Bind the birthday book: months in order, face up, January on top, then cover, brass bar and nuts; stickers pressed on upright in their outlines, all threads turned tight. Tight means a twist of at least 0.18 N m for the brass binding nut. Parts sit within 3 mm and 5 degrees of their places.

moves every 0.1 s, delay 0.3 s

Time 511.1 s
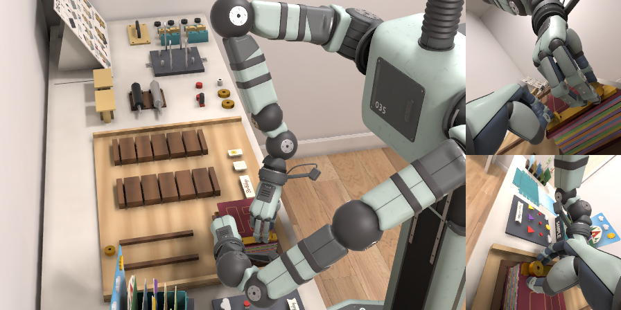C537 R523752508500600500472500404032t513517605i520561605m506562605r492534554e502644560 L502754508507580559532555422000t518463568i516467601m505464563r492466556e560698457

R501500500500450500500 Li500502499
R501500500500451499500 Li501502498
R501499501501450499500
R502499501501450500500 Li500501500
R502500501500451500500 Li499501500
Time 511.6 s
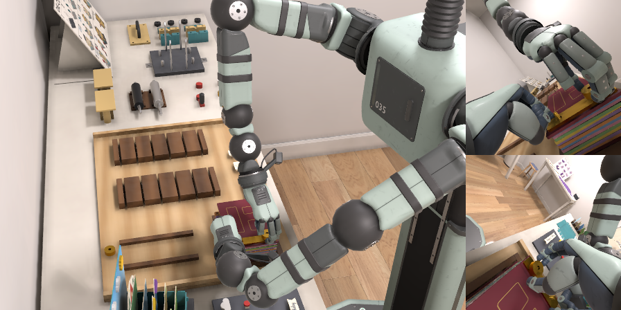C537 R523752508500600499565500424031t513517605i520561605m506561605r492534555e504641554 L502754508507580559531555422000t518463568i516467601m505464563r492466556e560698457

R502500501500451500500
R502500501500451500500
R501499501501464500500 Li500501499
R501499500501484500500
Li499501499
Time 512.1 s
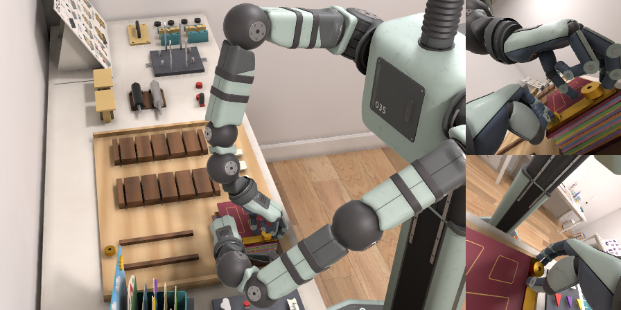C537 R523752508500600499600500498031t513517605i520561605m506561605r492534555e515642532 L502754508507580559531555422000t518463568i516467602m505464563r492466556e560698457

hold
hold
hold
R500501501t500503500i500498500m500498500 Li500501499
R500501501t500506500i500496500m500495500 Li500502499
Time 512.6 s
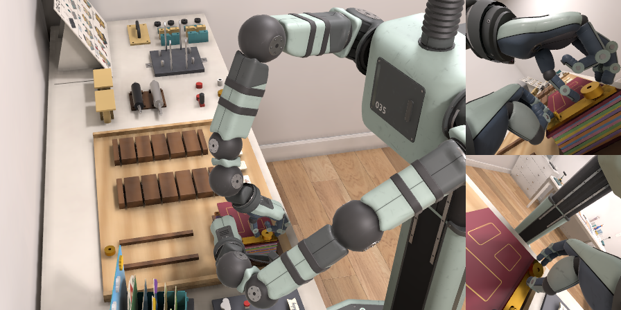C537 R523751508500600500598500521031t513517605i520561605m506561605r492534555e517642528 L502754508507580559531555422000t518463568i516466601m505464563r492466556e560698457

Ri500496500m500495500
R500500500500504500500t500505500i500496500m500495500
R500501500500523500500i500496500m500495500 Li500503499
R500502501499542500500t500500499i500496500m500500499e473500542 Li501504499
R500501502499550500500t500507498i499498500m499496499 Li501504498
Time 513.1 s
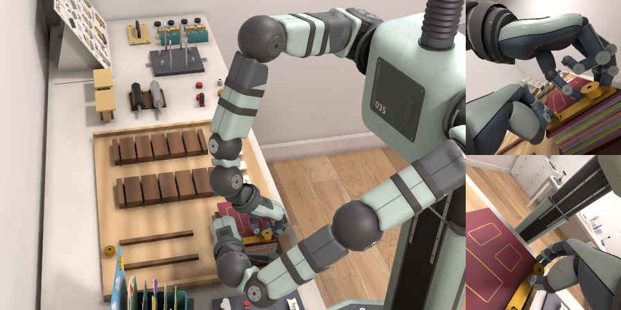C537 R523752508500600500598500520023t513522605i520557605m506557606r492534555e517642528 L502754508507580559531555422000t518463568i516466601m505464563r492466556e560698457

R499500501500552500500t502521493i498492498m499490496r500500498 Li501504498
R499500500500551500500t504531486i498487495m499482492 Li500505497
R500500499499548500500t506532485i497484494m499480491r500500497
R500499499499531500500t508532484i497483493m499480490 Li499501499
Ri497486494m499479490r500500498
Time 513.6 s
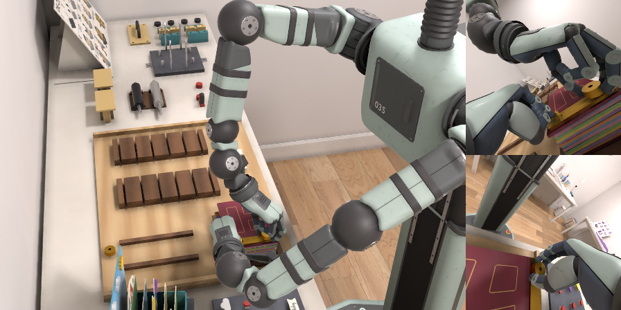C537 R523752508500600500582500443018t511526604i520555605m505557606r492534554e505641551 L502755508507580559532555422000t518463568i517468601m505464563r492466556e560698457

Rt507529486i498488495m500480490r500500498 Li499500500
R497500498500500501500t507527487i498490496m498481491r500500498
Rt506525489i498491497m496484493r500500498
R498500499500503501500t506521492i498494498m496486494r500500498
R498500498500522501500t506519493m498487495r500501498
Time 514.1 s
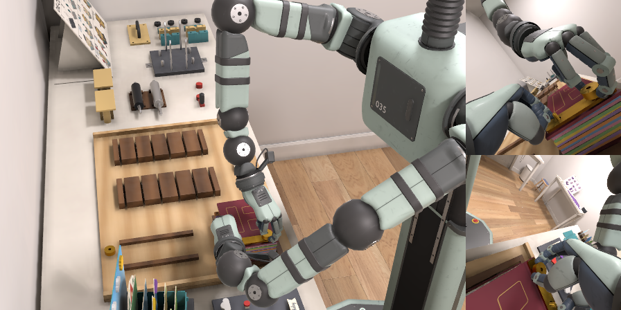C537 R524752508501600500556499417015t511526604i520552604m509556605r492534551e504642557 L503754508507580559531555422000t518463568i516467602m505464563r492466556e560698457

R498501497500543501500t506517494i499495498m498486494
R497501498500553501500t507517494r500501499
R496501498500551501500t510518494i499497499r500501499e497510503 Li499500499
R495500499499532502500t508519493i498496499m499484493
R494501500499512502500t505522491i499497499m499481492
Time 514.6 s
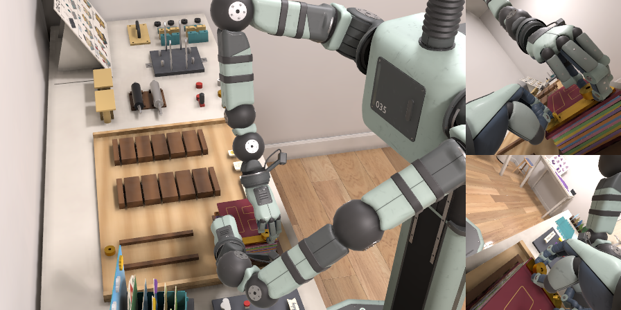C537 R524752508501600500517500401016t508526604i520551604m506558606r492535548e502643561 L503754508507580559531555422000t518463568i516466602m505464563r492466556e560698457

Rt499517492i499498499m499480491r500501499 Li499501499
Rt497516493i499497499m499479491 Li498501500
Rt496512495i499495499m499488496
Rt495505498i500496499m499491496 Li501506498
Rt494496502i501502501m499497499r500499503 Li500506497
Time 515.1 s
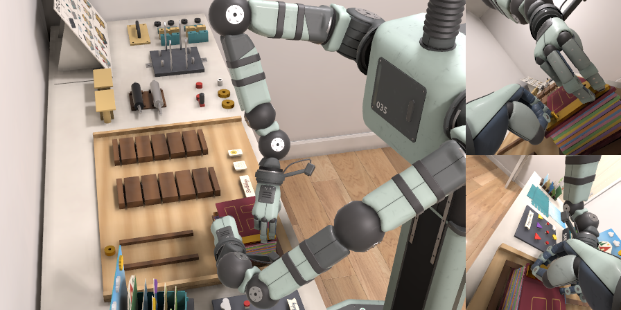C537 R524752507501600498478499403000t521542598i519547603m505552604r492536547e502646561 L503755508507580560532555423000t518463568i515462603m505464563r492466556e560698457

R497501505502492501500t492482505i501509501m500506500r500498506 Li501507497
R497501505502471501500t492475506i501512502m500510501r500499506 Li502507496
R496500504501453501500t490472506i500510501m500510501r500499505
R495501505500446501500t488469505m500506501r500499504 Li502507497
R494501506500445501500t486467504i500502500m500502500
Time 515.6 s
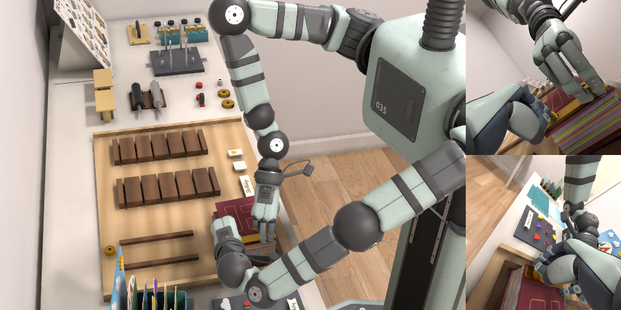C537 R524752506501600499495500400003t521540599i520555605m505556605r492535552e502644561 L503754508507580560531555423000t518463568i515464603m505464563r492466556e560698457

R493502506500445502500t485467502 Li502507497
R493502504500445502500t483470500 Li502507496
R499501501501444500500t497497500
R501500499501446500500t504511501
R502499499500446500500t506515501 Li501503499
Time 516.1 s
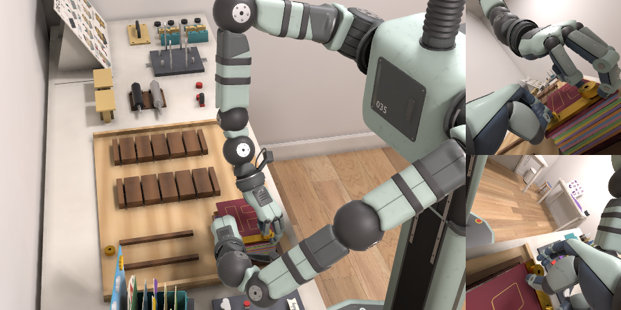C537 R523752508499600499575500434041t510508604i520561605m505561605r492534555e506641549 L503754508507580559531555422000t518463568i516467602m505464563r492466556e560698457

R501499500500455500500t505511500
R501500500501476500500
R500500501501493500500t501502500
hold
hold
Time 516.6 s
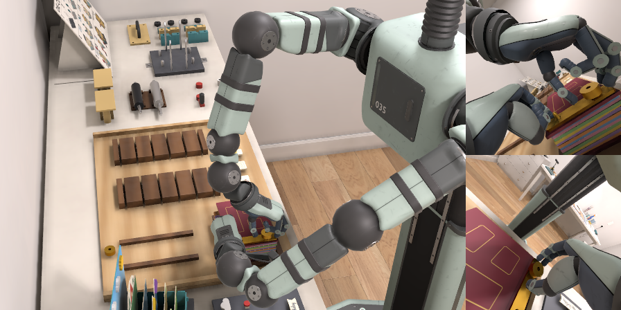C537 R523752508500600500598500520032t512516605i520561605m505561605r492534556e517642528 L503755508508580560531555422000t518463568i515466602m505464563r492466556e560698457

Li501505497
hold
Li501504498
R500500500 Li500503499
hold
hold
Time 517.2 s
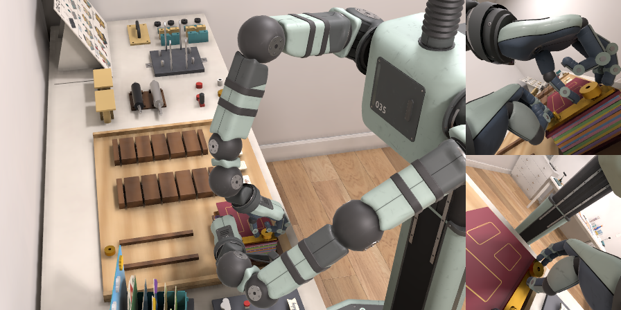C537 R523752508500600500598500522031t512517605i520561605m505561605r492534556e517642528 L502755508507580560531555422000t518463568i516466602m505464563r492466556e560698457

Li500502498
Rt500501500i500499500m500499500
Rt500505500i500495500m500496500 Li499501499
R500500502499501500500m500495500 Li498499500
Rt500505500i500494500m500495500
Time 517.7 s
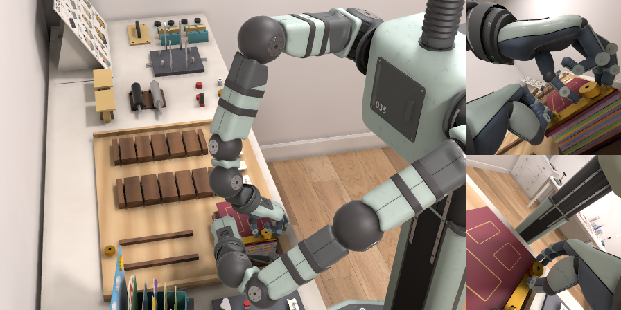C537 R523752508500600500598500522031t512517605i520561605m505561605r492534556e517643528 L503755508507580560531555422000t518463568i515465602m505464563r492466556e560698457

R500499501500502500500t500505500i500495500m500495500 Li498500500
R499500501500518500500t500504500m500495500
R499501501500539500500t500504499i500497499m500498499e475501538
R499502501500549500500t502518494i498490497m500493497r500500498 Li499502499
R499501502500551500500t505529487i497484494m499487493 Li499503498
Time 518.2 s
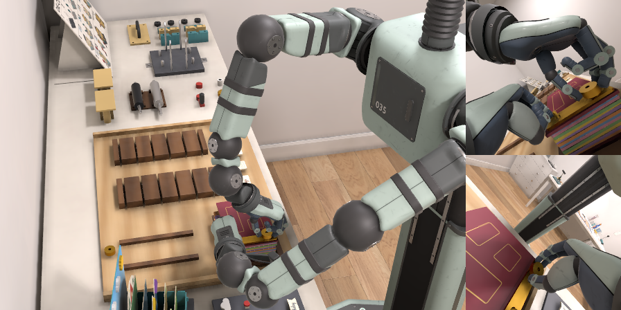C537 R523752508500600500600500510020t512523605i520555606m505555606r492534556e515642531 L503755508507580560531555422000t518463568i515464603m505464563r492466556e560698457

R500500501499552500500t507529487m499486493r500500497
R499500499499551500500t507529487i497484494m499483492 Li499502499
R498499498500535500500t508529487m499482492r500500498
R498499498500514501500t508527488r500500498
R498500498t508526489i498486495m500483493r500500498 Li500503499
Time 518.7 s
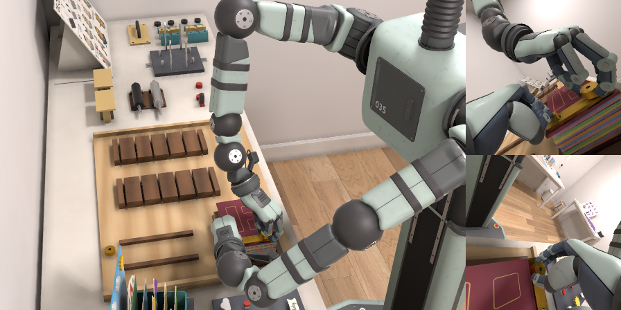C537 R523752509501600500561499421016t510526604i520553605m505556605r492534553e504642555 L503755508507580559531555422000t518463568i515465602m505464563r492466556e560698457

Rt507524490i498487495m501485494r500500498
R498500499499501500500t507521492i498489496m501487495r500500498e498503504
R498500499500518500500t506519493i498490497m499489496r500500498e496505514 Li500503498
R498501499500539501500t506518494r500501498
R498501499500551501500t506517494i498491497
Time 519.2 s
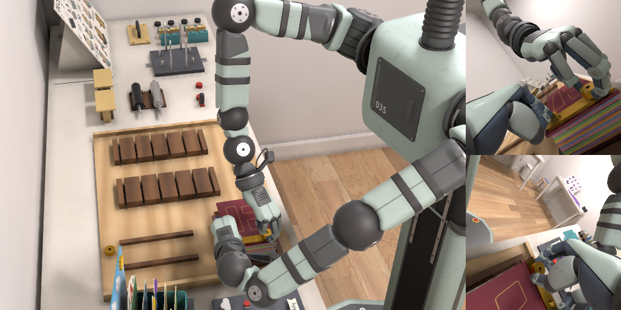C537 R523752508501600500552499415016t511525604i520553605m506556605r492534550e503642557 L503755508507580559532555422000t518463568i515465602m505464563r492466556e560698457

R498501499500553501500t506516495
R498500499500537501500r500501499
R498500500500515501500t506518494i498490497m499488495
Rt507520493
R498501500500500501500r499501499 Li501504498
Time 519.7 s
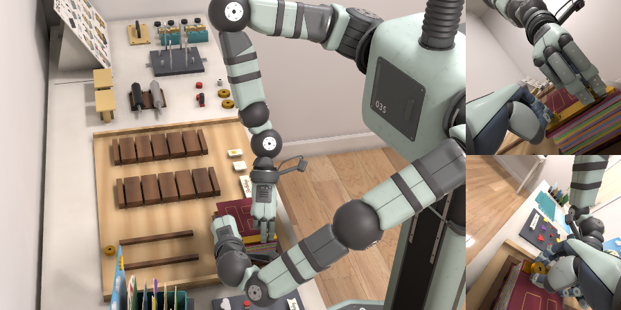C537 R523752508501600500479500402017t511524604i520552605m506555605r492535548e502645562 L503755508507580559532555422000t518463568i515465602m505464563r492466556e560698457

R498501500500500501500 Li501505498
R498500500500509501500
R498501500501521501500e501503489 Li501505497
R499501500501527501500t507519494m500490496
R499501500500527501500
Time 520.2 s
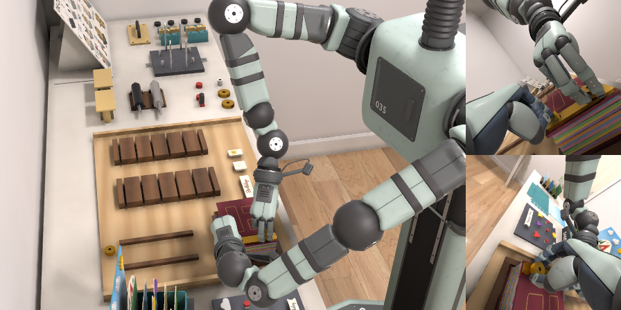C537 R523752508501600500468500405016t512525604i521552605m505555605r491536547e502646562 L502755508507580559532555422000t518463568i516466602m505464563r492466556e560698457

R498501500500526501500
R498501500501524501500t511517494i497492497 Li501505498
R500501500500523500500m499493497
R501500499500523500500t512516495 Li502506497
R501500498500521500500t512516495
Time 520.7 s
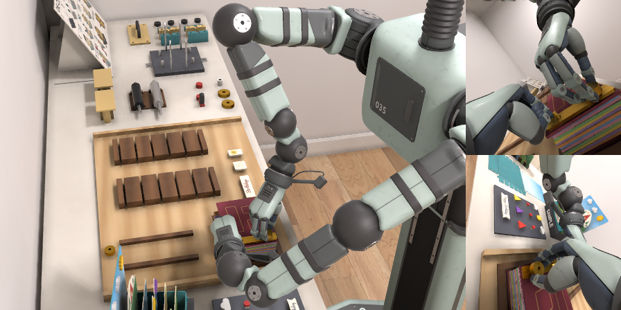C537 R523753508500600500428500430016t509524604i521553606m506554605r491536547e506647545 L502754508507580560531555422000t518463568i516466602m505464563r492466556e560698457

R501500498500513501500t513518494i497488496
Rm500495498
hold
R501500499501501500500 Li502506497
hold
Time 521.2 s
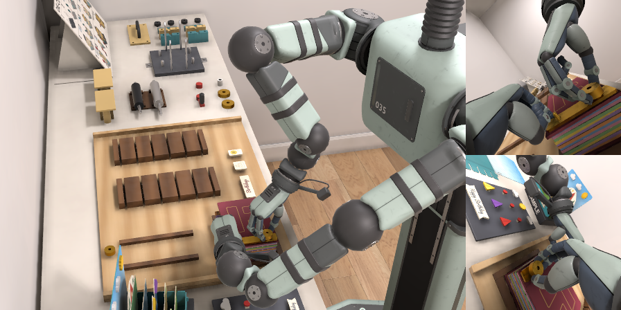C537 R523753508500600499414499449015t508525604i522554606m505552604r491536547e513650531 L503754508507580560531555422000t518463568i516466601m505464563r492466556e560698457

Rt512516495i497487495m500499500
R503500497500504500500
R503501497500517499500
R503500497500531499500e526503468
R503500496500539500500 Li501504498
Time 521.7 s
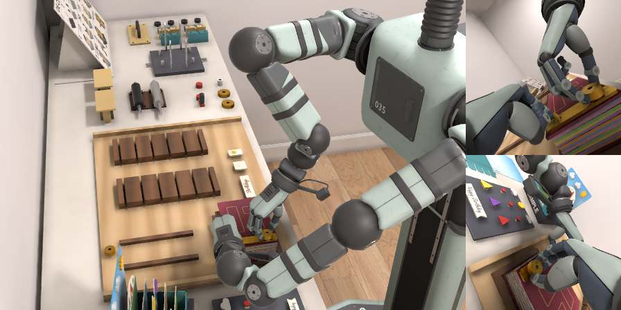C537 R522753509500600499411500454014t510525604i520554605m505550603r491536547e514650530 L502754509508580559531555422000t518463568i516468601m505464563r492466556e559698457

R502500496501546500500t513517495e525499475 Li501503498
R501500498501546500500e521498481
R501500498500529501500 Li501504498
R501500498
Rt512515495i498490497m500500501
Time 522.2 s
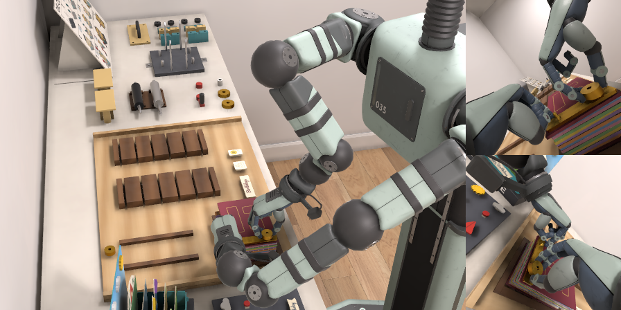C537 R523753509500600500402500521015t509524604i520554605m505551604r491536547e525651517 L503754508507580559531555422000t518463568i516466602m505464563r492466556e560698457

Rt511513496m500501501
Rt508509497i499494498m500501500
Rt502502500i500498500m500500499 Li501503498
R500500497500494500500t501500500i501500500
R500499497501473500500t501499500i500501500
R500499497501456500500m500501500
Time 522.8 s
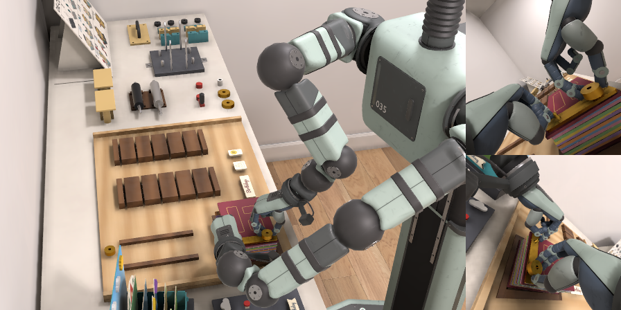C537 R523753509499600499404500529015t508525604i520554605m505550604r491536547e526651516 L503754508507580559531555422000t518463568i516467602m505464563r492466556e560698457

R501499498500454500500t502500500i500501500m500501500e483494517
R501499499500457499500t501497500i500503500m500504500e467500534
R500500500501463500500t503494500i500507500m500508500r500499503
R500500501500471500500t504493500m501509501r500499504
R501500501500476500500t503496500i500503500m501507501r500500505 Li501504498
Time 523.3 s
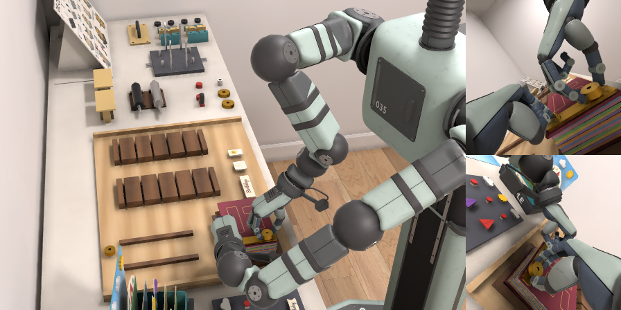C537 R523752508500600500407500463020t509522604i520556606m504553604r491536547e519648523 L503755508507580560531555422000t518463568i516466602m505464563r492466556e560698457

R501500501500477500500t502499500m501502501r501499505e476495547
R500500500501477500500t501501500r501499504 Li501505498
R500499500500476500500r501499503
R501499500500474500500r500499502e487500541
R500500500500473500500
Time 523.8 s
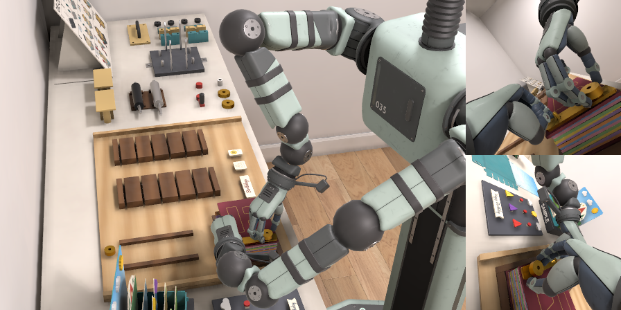C537 R523752508500600501438500421032t512517604i520561606m506561605r492534554e506645546 L503754508507580560531555422000t518463568i516467602m505464563r492466556e560698457

R500500499500472500500
R500499499500464499500
R501500499500454499500 Li501503498
R501500500500448500500
R500499500500445500500 Li500502498
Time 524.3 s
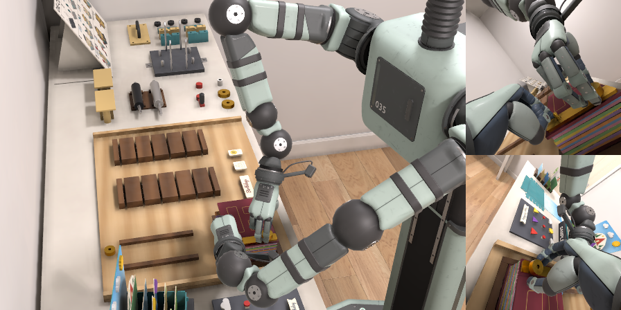C537 R523752508500600500492500400031t513517604i520561606m506561605r492534555e502644561 L503754508507580559531555422000t518463568i516467602m505464563r492466556e560698457

R501499500500446500500e505497478 Li500502499
R501500501500446500500
R502500501501446499500
R502500501501446499500
R502500501501446500500
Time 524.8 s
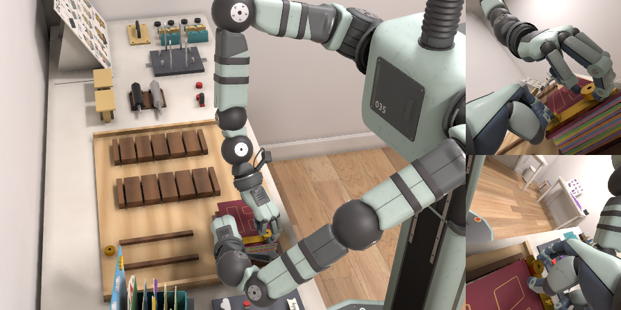C537 R522752508499600499574500433031t513517604i520561606m506561605r492534555e505641553 L503754508508580559531555422000t518463568i516467601m505464563r492466556e560698457

R501499500500447500500 Li500502499
R501499500500463500500
R501500501500485500500
hold
hold
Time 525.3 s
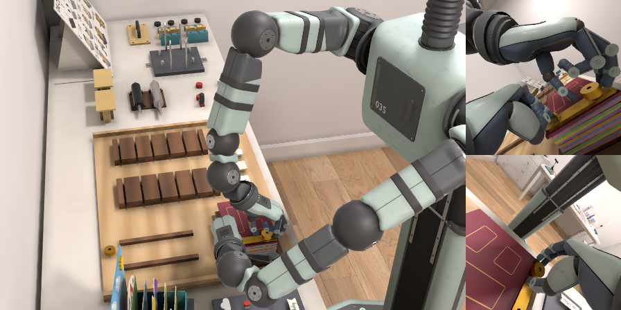C537 R523752508500600499598500518031t513517604i520561606m506561605r492534555e516642529 L503755508507580560531555422000t518463568i515466602m505464563r492466556e560698457

hold
hold
R501499499t500502500i500497500m500497500 Li500501499
Rt500505500i500494500m500495500
Rm500495500
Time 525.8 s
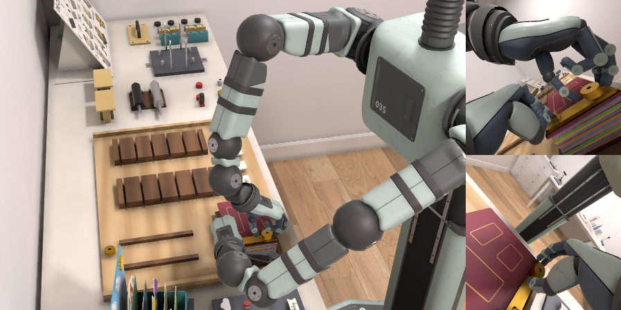C537 R523752509500600499598500521031t513517604i520561606m506561605r492534555e517642528 L503754508507580559531555422000t518463568i516466602m505464563r492466556e560698457

R500500500500504500500t500504500i500494500m500495500
R500501500500522500500t500504500i500495500m500495500
R500502501500542500500t500501500m499500500 Li500503499
R499501501500551500500t501512497i499494498m499494497r500500499
R498500501500552500500t503525490i498488495m499487494r500500498e478500549 Li501504498
